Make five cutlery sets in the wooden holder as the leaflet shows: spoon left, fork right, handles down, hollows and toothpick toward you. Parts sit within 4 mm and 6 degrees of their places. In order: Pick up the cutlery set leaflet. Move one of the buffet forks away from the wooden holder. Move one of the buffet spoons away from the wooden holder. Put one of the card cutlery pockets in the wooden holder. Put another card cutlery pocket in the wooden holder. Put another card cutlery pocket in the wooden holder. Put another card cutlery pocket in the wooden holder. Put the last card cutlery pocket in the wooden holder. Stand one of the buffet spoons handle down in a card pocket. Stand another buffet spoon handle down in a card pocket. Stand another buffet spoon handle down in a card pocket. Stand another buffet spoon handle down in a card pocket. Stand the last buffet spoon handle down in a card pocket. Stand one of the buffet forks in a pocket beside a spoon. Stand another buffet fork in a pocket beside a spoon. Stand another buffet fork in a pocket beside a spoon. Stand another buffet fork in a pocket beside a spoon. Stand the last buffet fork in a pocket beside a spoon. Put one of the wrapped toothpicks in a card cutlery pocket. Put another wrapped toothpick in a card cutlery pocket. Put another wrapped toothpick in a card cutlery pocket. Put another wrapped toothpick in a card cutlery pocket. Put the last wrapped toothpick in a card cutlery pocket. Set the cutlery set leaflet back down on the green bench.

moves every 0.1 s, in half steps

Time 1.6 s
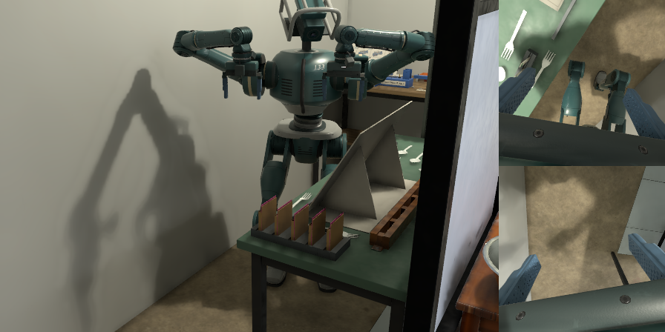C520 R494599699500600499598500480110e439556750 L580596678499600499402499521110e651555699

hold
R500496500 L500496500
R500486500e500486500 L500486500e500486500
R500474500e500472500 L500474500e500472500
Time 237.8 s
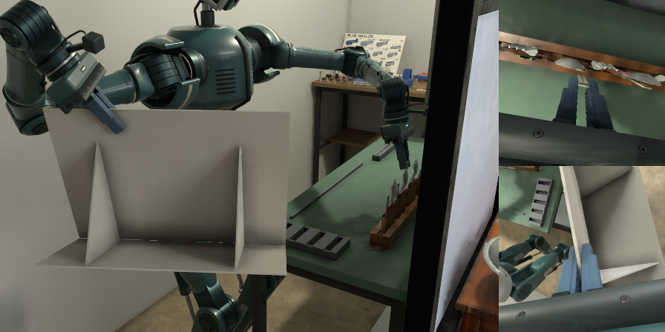C520 R445559461556581518493526404003e389561505 L608621578522596484444500417012e585562661

hold
L506504498
L510508495500502498500
L508510494
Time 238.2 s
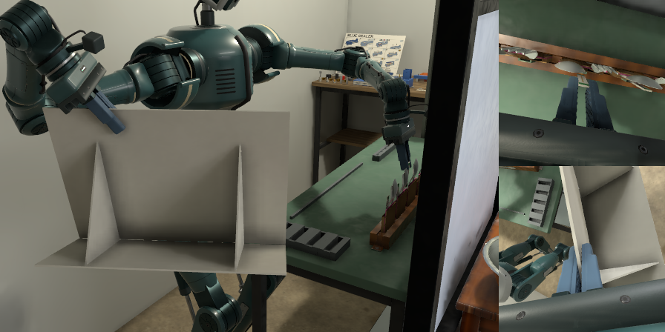C520 R445559461556581518493526404003e389561505 L609622578523596484443500418012e585563660

L504512498
L502514500
L500516500
L500516500
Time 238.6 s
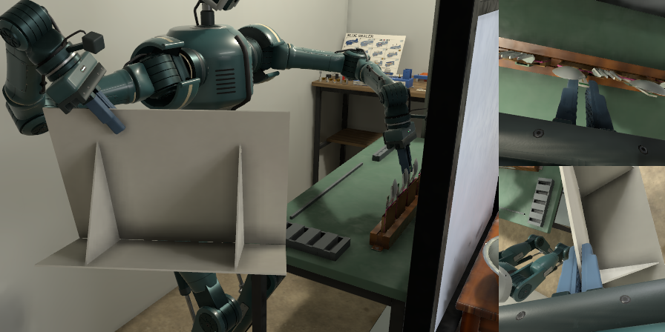C520 R445559461556581518493526404003e389561505 L610625578523596484443500418012e585564660

L500518500
L500520500
L500518502
L500510502
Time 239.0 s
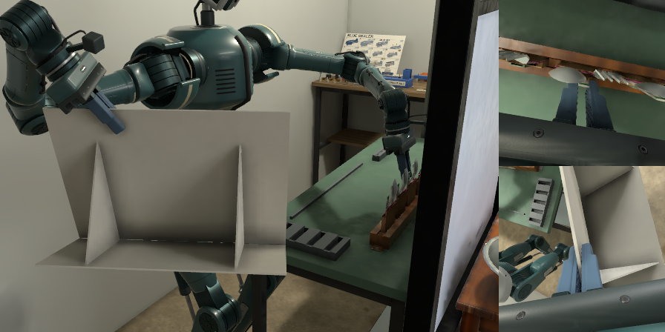C520 R445559461556581518493526404003e389561505 L610629578523596484443500418012e585566659

hold
hold
hold
L500500500500500500507
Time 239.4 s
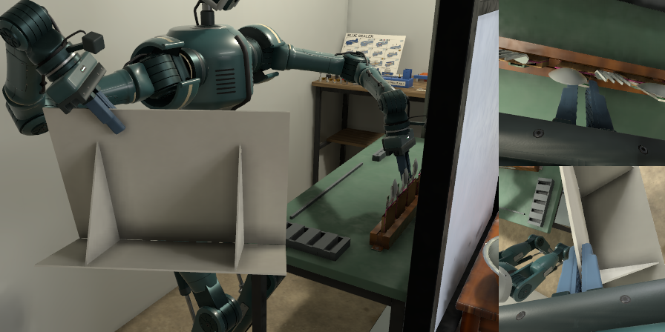C520 R445559461556581518493526404003e389561505 L610629578523596484443500418012e585566659

hold
hold
hold
L496496502
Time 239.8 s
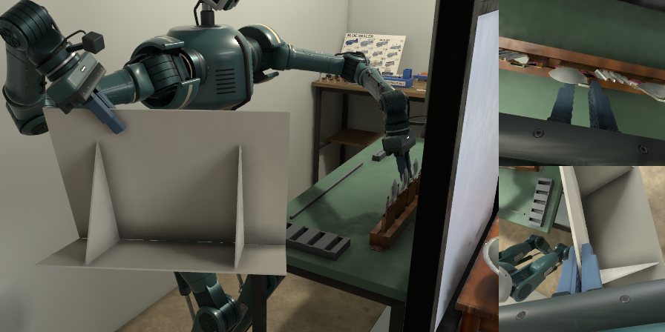C520 R445559461556581518493526404003e389561505 L610629578523596484443500418019e585566659

L485484509
L477474521
L479472549
L492478578
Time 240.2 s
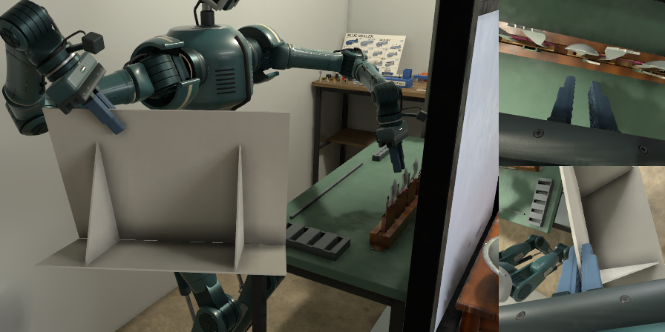C520 R445559461556581518493526404003e389561505 L606624585523596484443500418019e584564666

L502486598e481478589
L510492607500500500512
L516496611
L518498613
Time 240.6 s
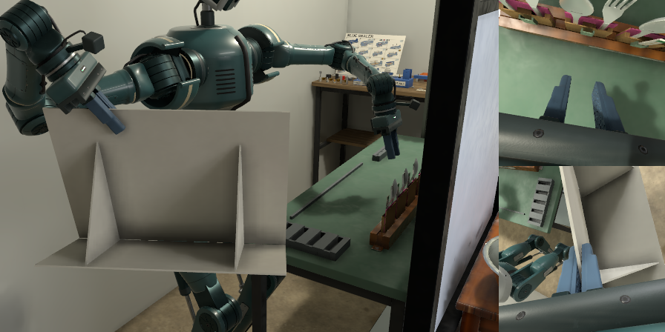C520 R445559461556581518493526404003e389561505 L608623609524596484443500418031e578560687

L520500611
L520502611
L520502609502498502500
L522502609
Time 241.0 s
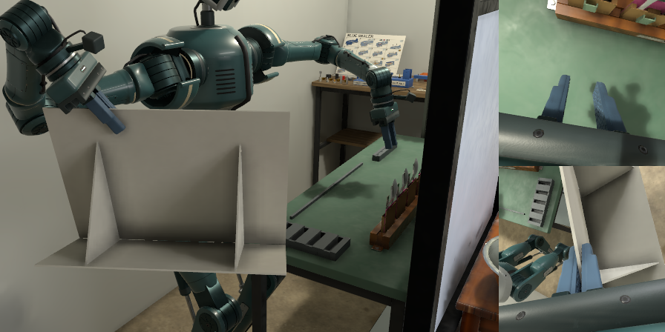C520 R445559461556581518493526404003e389561505 L613623632523596484443500418031e567558704

L524504612500498500500
L524504612
L524504610
L524506610
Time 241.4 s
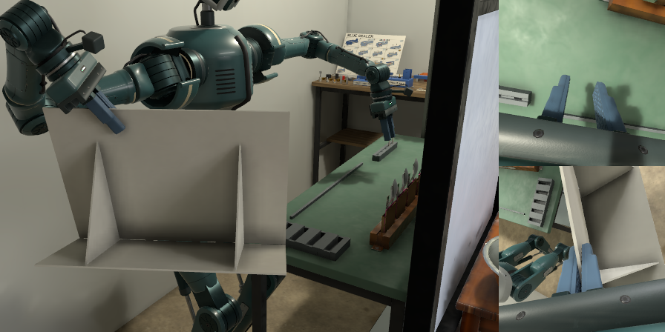C520 R445559461556581518493526404003e389561505 L618624657523596484444500417031e555555716

L524508610
L522508609
L524508610500498500500
L524510610
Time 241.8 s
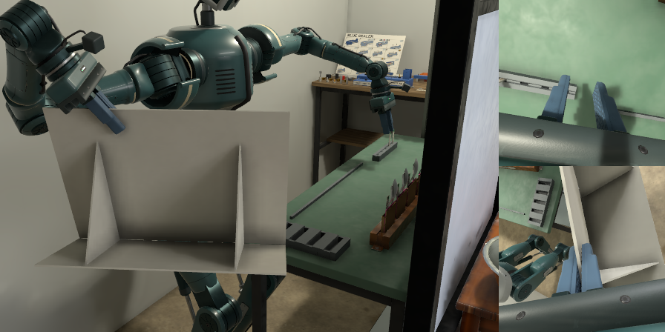C520 R445559461556581518493526404003e389561505 L623625680523596484445500417031e547552721

L524512610
Re500500502 L524512610e492506506
L524514608
L524516598
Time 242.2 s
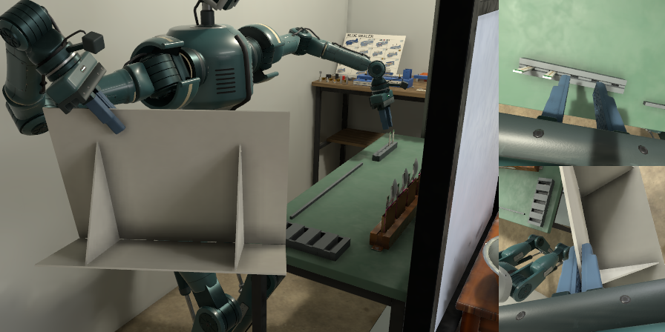C520 R445559461556581518493526404003e389561505 L629628704523596484445499417031e545552722

L518522577
L513520553
L506512526
L502504508502498500500
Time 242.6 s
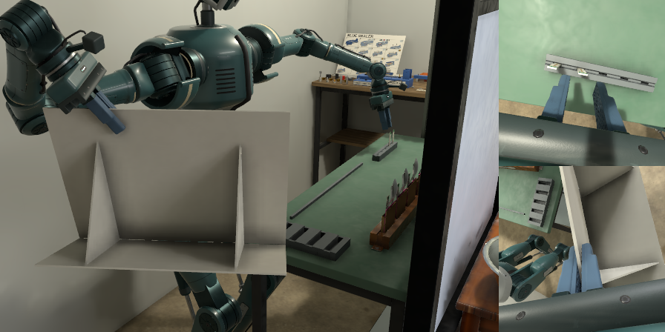C520 R445559461556581518493526404003e389561505 L631632713523596484445500417031e548553720

hold
hold
hold
hold
L506518496500500500491
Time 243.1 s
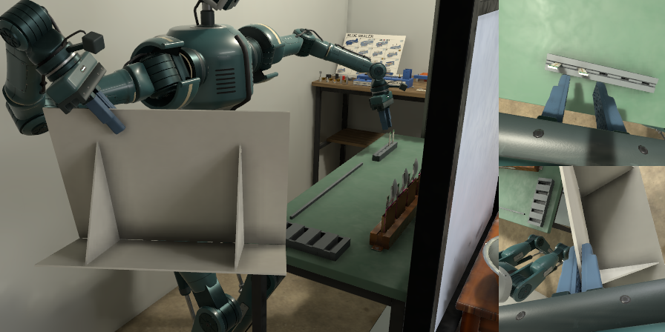C520 R445559461556581518493526404003e389561505 L631632713524596485445500416031e548553720

L510534493
L508538492
L504532498
L500520500
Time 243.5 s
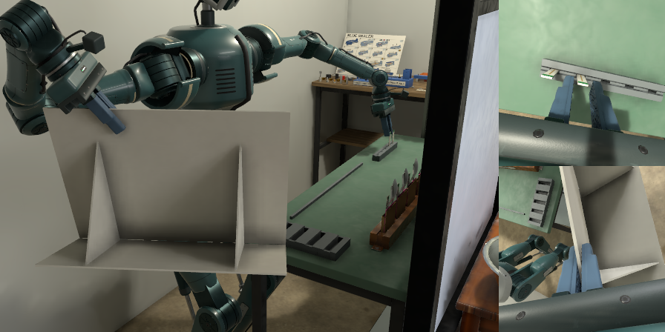C520 R445559461556581518493526404003e389561505 L633639712523596485445500416022e552555718

hold
hold
L500500500500500500488
hold
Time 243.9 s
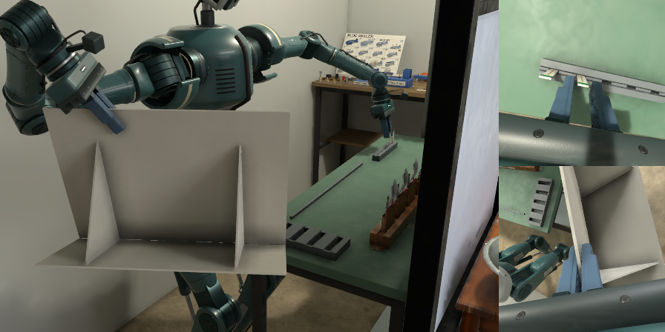C520 R445559461556581518493526404003e389561505 L633640712524596485445500416017e552555718

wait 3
L500500500500500500497
hold
hold
L500476502
L500454496
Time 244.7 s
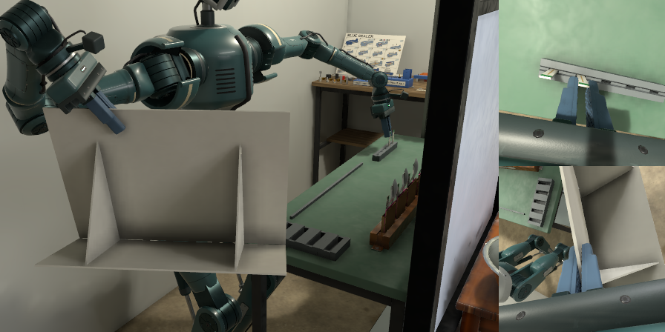C520 R445559461556581518493526404003e389561505 L633638712523596485445500416011e551554718

L494454468
L488466433
L485476411
L486482401
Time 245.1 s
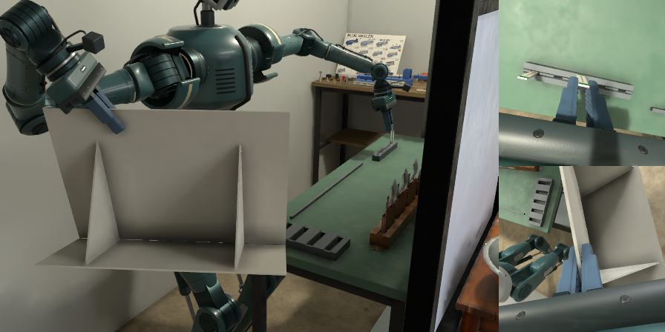C520 R445559461556581518493526404003e389561505 L630630700524596485445501416011e548553720

L484486397
L484490397
L484490397
L484490395498502502500
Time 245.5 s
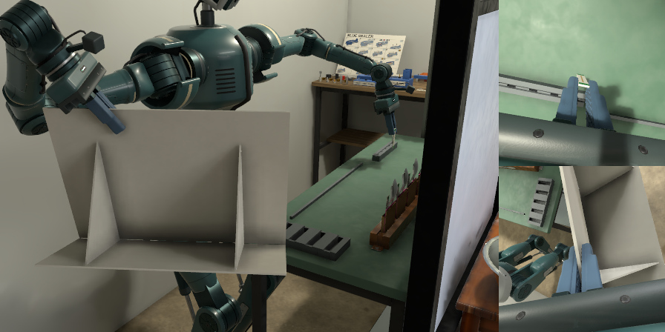C520 R445559461556581518493526404003e389561505 L627627677524596485445501416011e550553719

L484492397
L484492397
L486492397
L488492395
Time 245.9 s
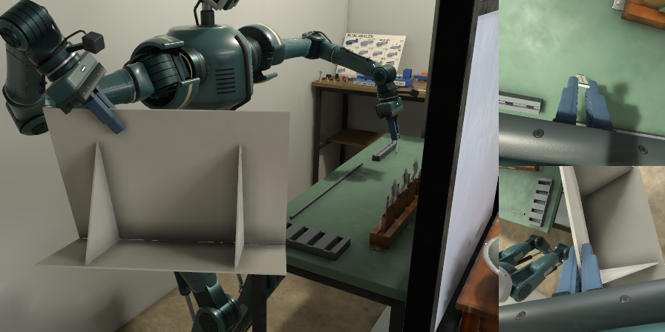C520 R445559461556581518493526404003e389561505 L623625655523596485445500417011e558555713

L488492395e549508457
L488490397e549504453
L488492397
L490494397
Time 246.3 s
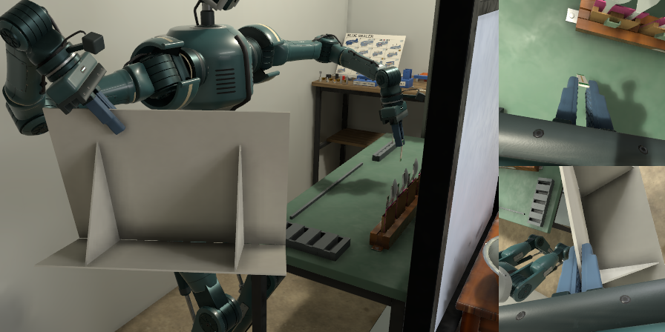C520 R445559461556581518493526404003e389561505 L621623632523596485445500417011e568557703

L492492393
L494492395
L498494400
L501494406
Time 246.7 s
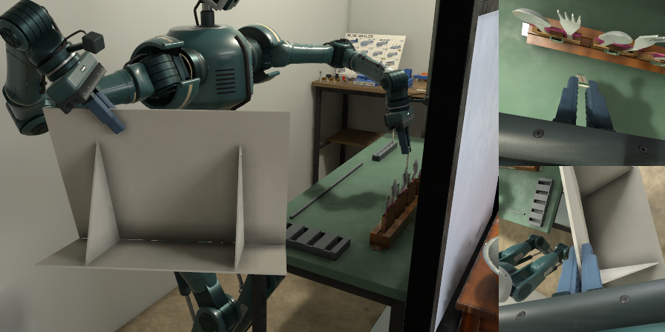C520 R445559461556581518493526404003e389561505 L619622610522596485445500417011e578560687

L508496424
L513498451e517496455
L509498477
hold
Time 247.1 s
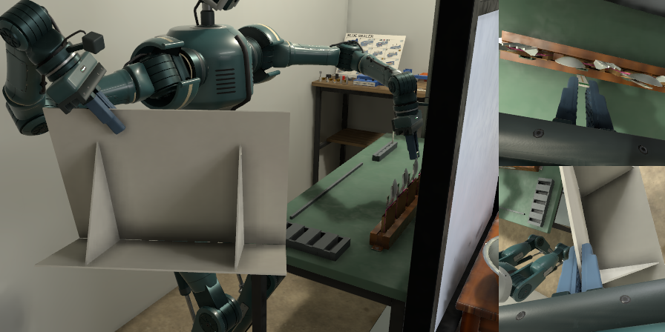C520 R445559461556581518493526404003e389561505 L621621598522596484445499417011e582559676

L500500500
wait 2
L504504498
L508508494498502498500
L508510492
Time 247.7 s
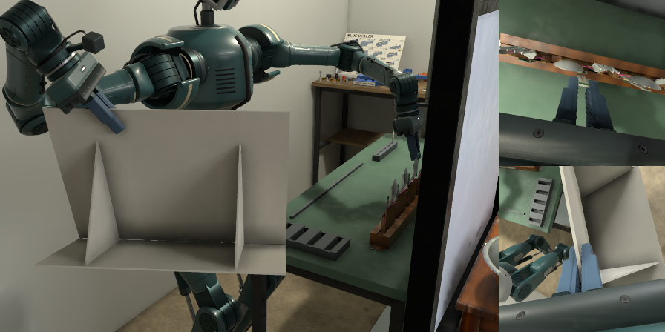C520 R445559461556581518493526404003e389561505 L622622597523596484444499417011e582560675

L506512494
L502514498
L500516500
L500518502
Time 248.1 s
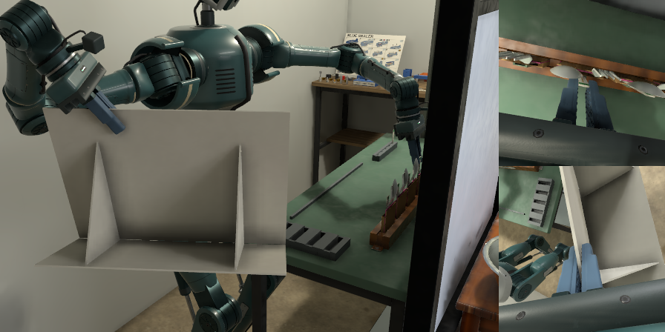C520 R445559461556581518493526404003e389561505 L623625596523596483444499417011e583561674

L498518502
L498520500
L498518500
L500512500
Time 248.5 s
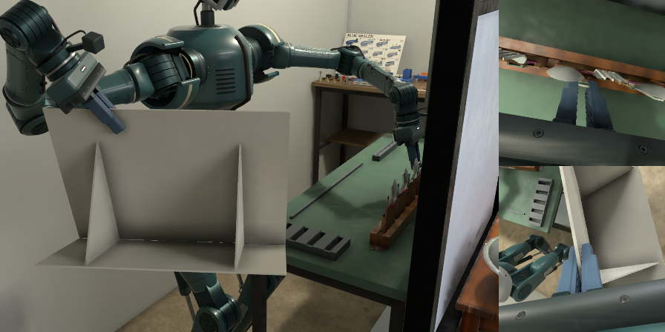C520 R445559461556581518493526404003e389561505 L622629596523596483444499417011e582563674

hold
hold
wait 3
L500498500
hold
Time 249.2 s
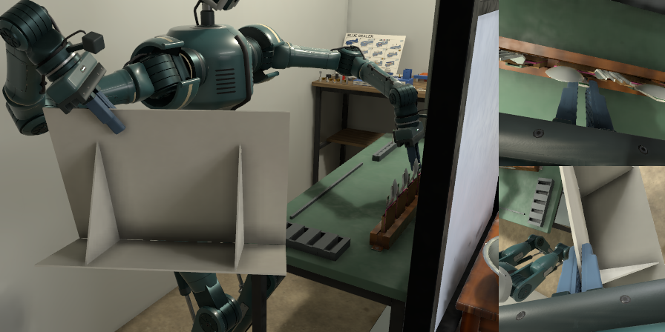C520 R445559461556581518493526404003e389561505 L623629596523596483444499417011e582563674

hold
hold
L500500500500500500507
hold
hold
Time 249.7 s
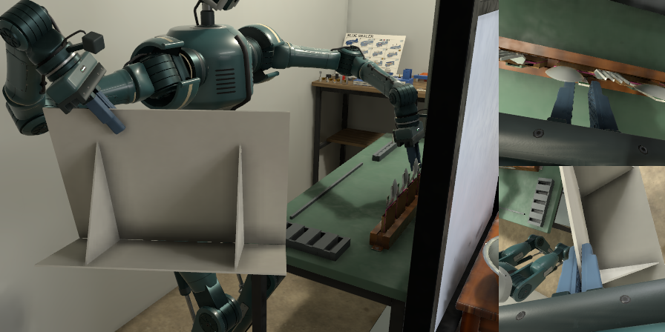C520 R445559461556581518493526404003e389561505 L623629596523596483444499417018e582563674

hold
L494492506
L479478515
L476472537
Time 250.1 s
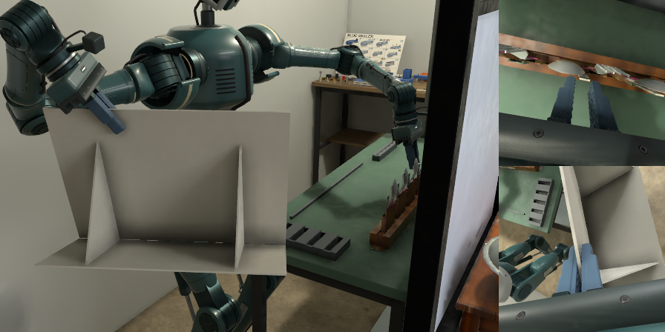C520 R445559461556581518493526404003e389561505 L621627598523596483444499417018e582562676

L482474565
L493482590
L502488604
L510494611500500502512
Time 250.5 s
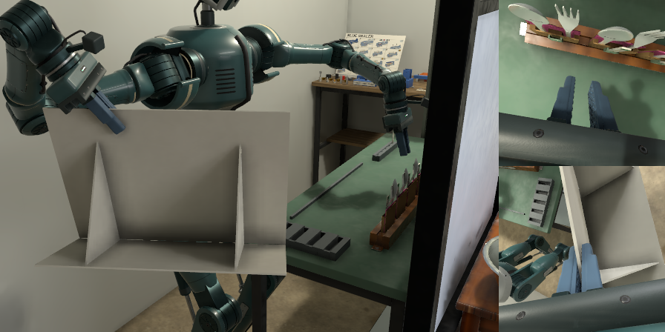C520 R445559461556581518493526404003e389561505 L619623615524596483444499417018e575559692

L514498613
L516502613
L516502613502498500500
L516502613
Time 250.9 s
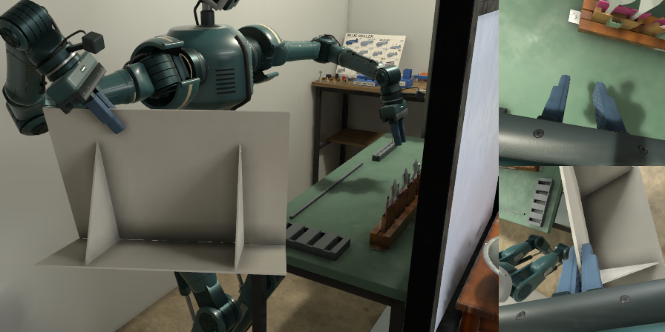C520 R445559461556581518493526404003e389561505 L622623640523596484444499417030e564557707

L518504611
L520506611
L520506613
L518506613
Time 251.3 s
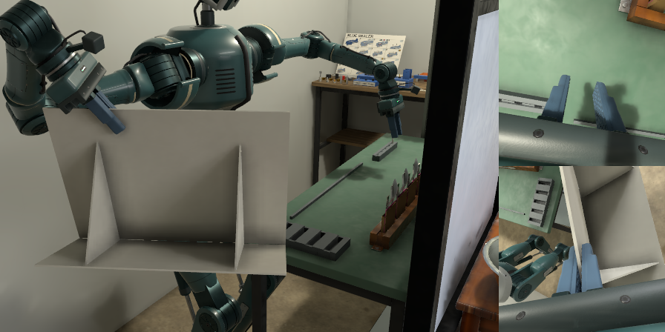C520 R445559461556581518493526404003e389561505 L626624664523596484445499417030e554554716

L518506611
L520508611
L522510611
L520512611
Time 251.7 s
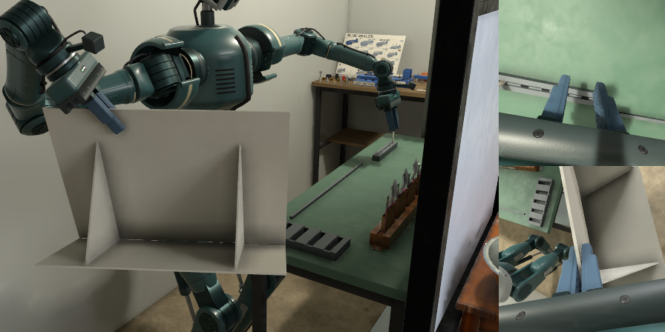C520 R445559461556581518493526404003e389561505 L630625688523596484445499417030e549552720

L520512611
L520514609
L520518605
L517520591
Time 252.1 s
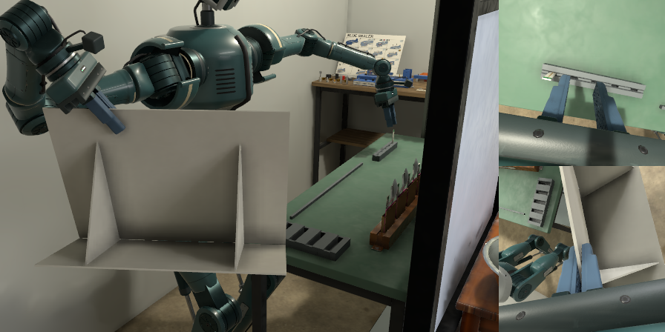C520 R445559461556581518493526404003e389561505 L635628712523596484445499417030e551553719

L512522567502498500500
L508518539
L503510516
hold
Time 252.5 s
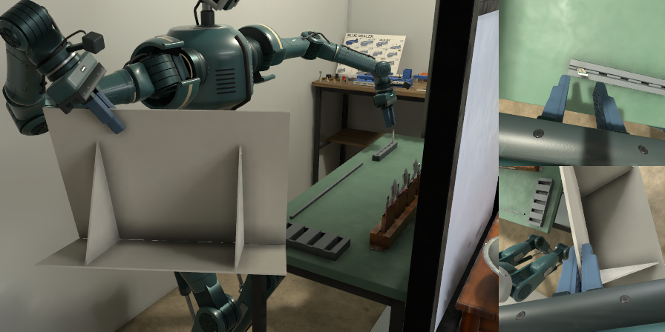C520 R445559461556581518493526404003e389561505 L637632722523596484445500416030e554555716

hold
hold
hold
L508516494500500500491
L512530493
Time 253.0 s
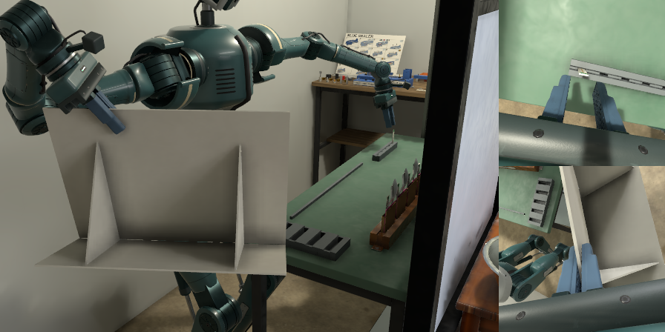C520 R445559461556581518493526404003e389561505 L637633721523596485445500416025e555556715

L510536495
L502534498
L500520500
hold
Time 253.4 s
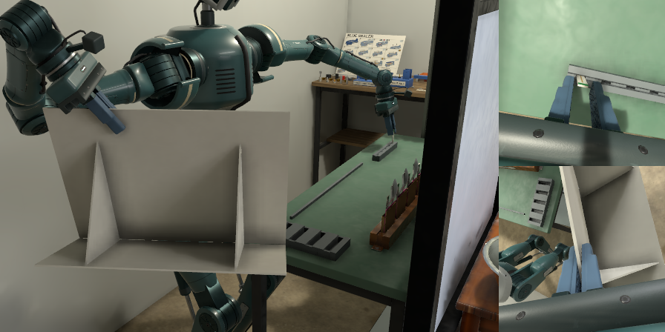C520 R445559461556581518493526404003e389561505 L638640720523596485445500416021e558558713

hold
L500500500500500500488
hold
hold
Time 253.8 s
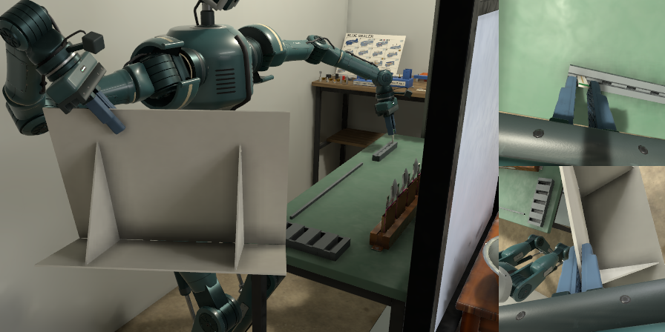C520 R445559461556581518493526404003e389561505 L638640721523596485445500416012e558558713

hold
hold
L500500500500500500497
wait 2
L500476500
L498454496
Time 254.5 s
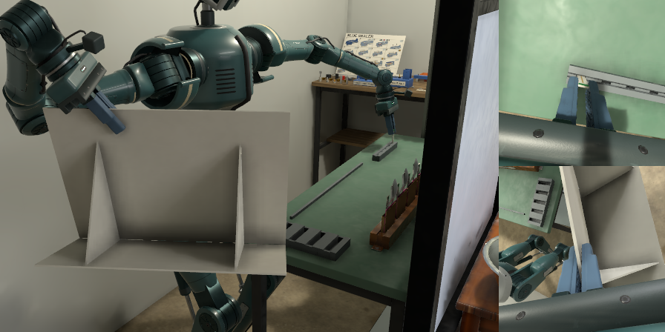C520 R445559461556581518493526404003e389561505 L639638720523596485445500416012e558558713

L496454468
L492464433
L491474409
L490482399
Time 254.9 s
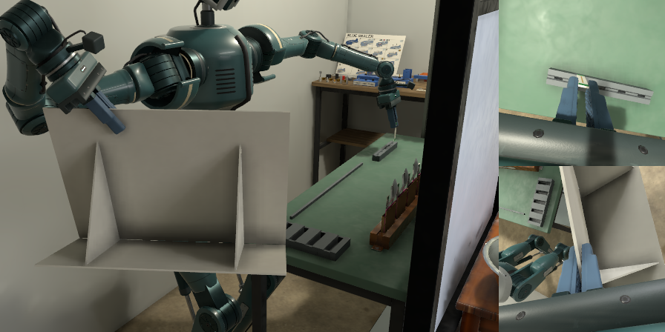C520 R445559461556581518493526404003e389561505 L637629708523596485445500416012e553554717

L490486395
L488488395
L490488397500502500500
L490490395
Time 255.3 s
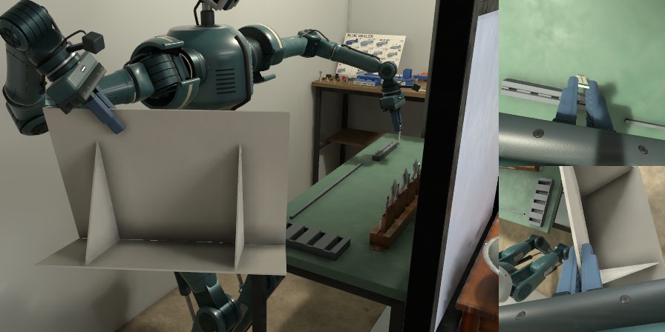C520 R445559461556581518493526404003e389561505 L634626685523596485445501417012e553554717

L490492395
L492490395
L492490395
L492492395
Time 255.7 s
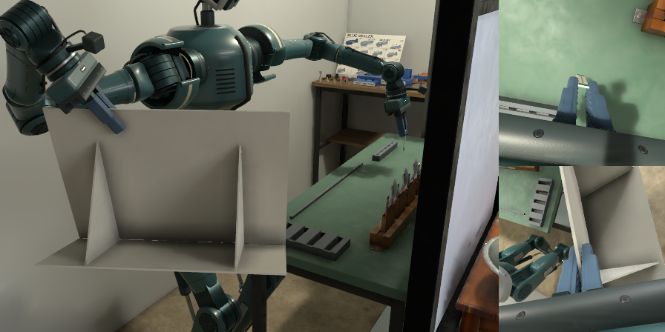C520 R445559461556581518493526404003e389561505 L632624663523596485445501417012e559556712

L494492395498502502500
L496492396e545510454
L498492396e547506447
L498492396
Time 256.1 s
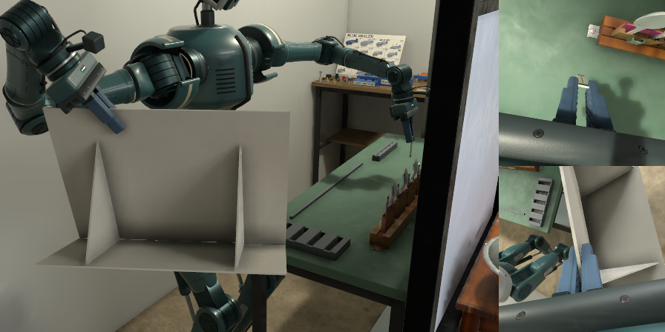C520 R445559461556581518493526404003e389561505 L631622640522596484444500417012e568559702

L502494398500500500500
L507494406
L512494427
L515498451
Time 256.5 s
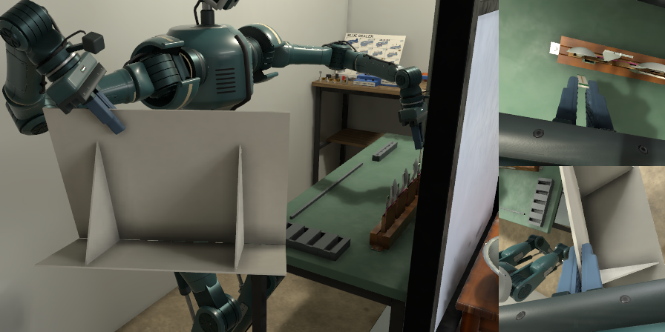C520 R445559461556581518493526404003e389561505 L632621620522596485444500417012e577561689

L509500477
L502500494
hold
L500500500
hold
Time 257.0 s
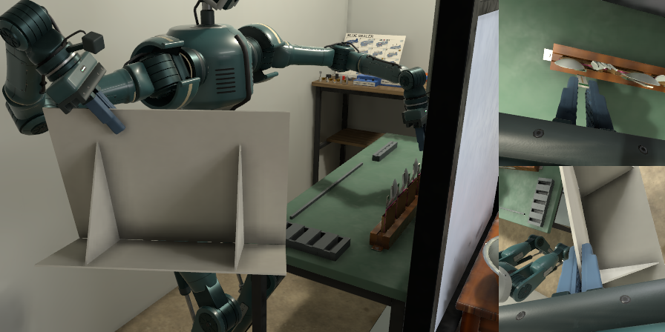C520 R445559461556581518493526404003e389561505 L634621617522596484444500417012e578562686

L506504496500500498500
L510506495
L508510496500500498500
L506512498
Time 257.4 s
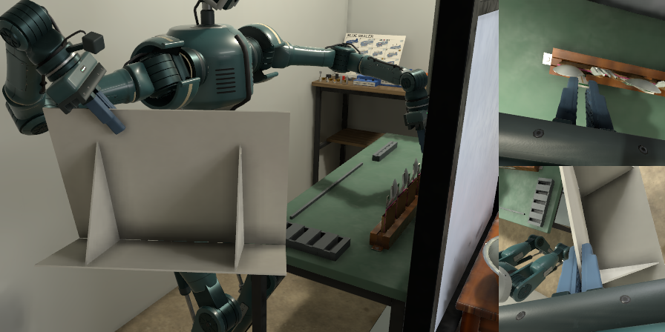C520 R445559461556581518493526404003e389561505 L635622616524596485444500417012e579563685

L502514500
L500516500
L500518500
L500518500
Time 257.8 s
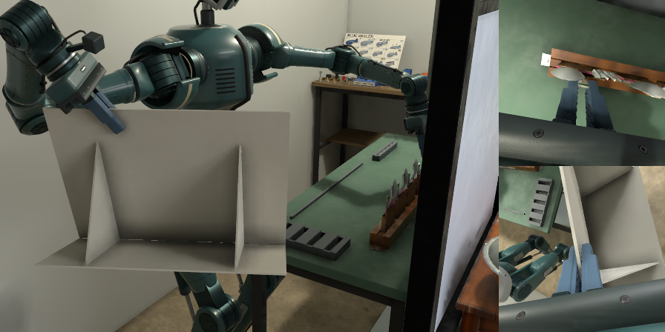C520 R445559461556581518493526404003e389561505 L636626616524596485444500417012e579564684

L498518500
L498518502
L500512502
hold
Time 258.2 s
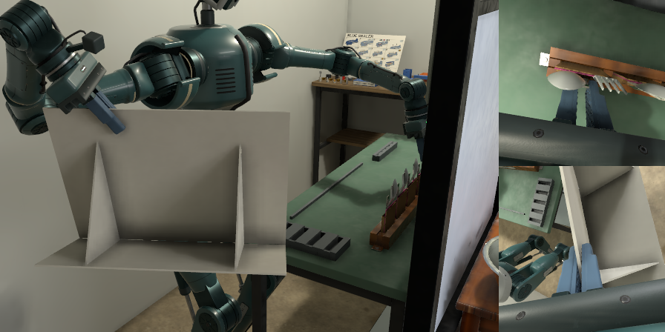C520 R445559461556581518493526404003e389561505 L635629616524596485444500417012e578565684

hold
hold
hold
hold
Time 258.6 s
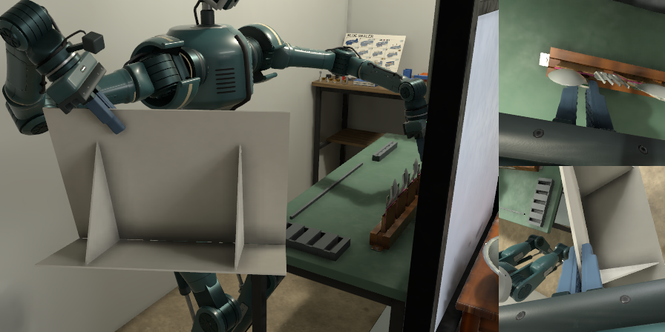C520 R445559461556581518493526404003e389561505 L635629616524596485444500417012e578565684

hold
L500500500500500500507
hold
hold
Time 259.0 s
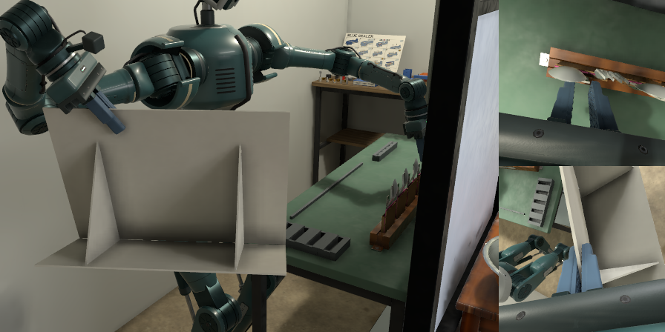C520 R445559461556581518493526404003e389561505 L635629616524596485444500417019e578565684

R511498515500496498500 L492492506
R528500534498492498500e489494509 L481480513
R547500555496488498500e481484519 L467472524e486478537
R558498569496486496500e481478519 L454470535
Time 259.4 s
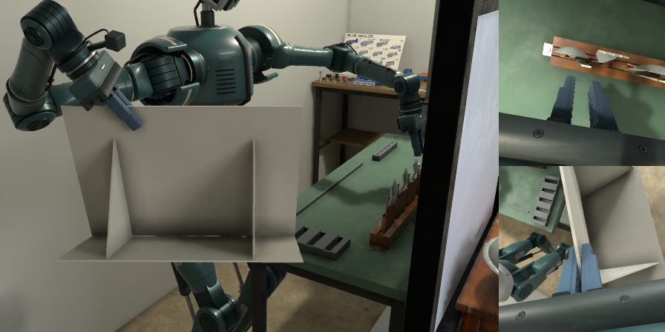C520 R453559469555581520500524403003e387559507 L630624620524596485444501417019e577563689

R564498576498484496500 L443474547
R564500578498482496500 L433480558
R566500576496482498500 L426486564
R566500576496482498500 L424490566
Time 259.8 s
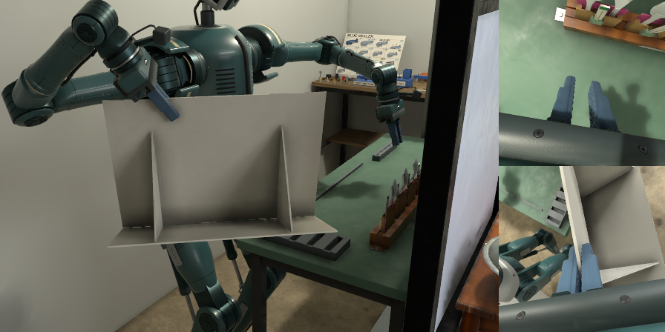C520 R467560485553581524512521403003e386557508 L615620632524596485444501417019e567558704

R566500576496482496500 L426494566
R566500578498482496500 L426494566
R566500576498482496500 L426496568
R566498576496482496500 L426496568
